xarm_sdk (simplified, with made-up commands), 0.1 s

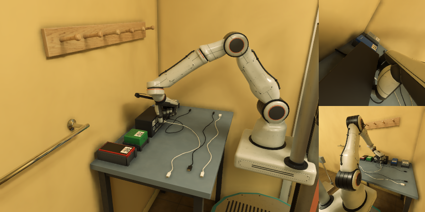R 613 39 39, 0 -5 -100, 6 -100 5, 2, tips 21 50 155, 25 82 157, 9 64 89, -14 61 80, -31 59 73. Base. Camera 70 1157 620, 42 -83 -36, -89 -45 -2
arm.set_servo_cartesian([613.4, 39.5, 39.4, 177.2, 0.1, 3.2])
arm.set_gripper_position(11)
arm.move_thumb(21.0, 50.3, 154.7)
arm.move_index(25.5, 82.3, 157.0)
arm.move_middle(9.4, 64.3, 89.3)
arm.move_ring(-14.2, 61.2, 79.5)
arm.move_little(-31.2, 59.1, 72.6)
base.move(0.0, 0.0, 0.0)

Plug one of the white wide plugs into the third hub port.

arm.set_servo_cartesian([617.6, 41.2, 39.8, 177.2, 0.1, 3.2])
arm.set_gripper_position(1)
arm.move_thumb(28.4, 78.6, 138.0)
arm.move_index(31.6, 55.9, 139.4)
arm.move_middle(9.4, 64.4, 89.3)
arm.move_ring(-14.4, 61.6, 79.1)
arm.move_little(-30.6, 59.1, 72.7)
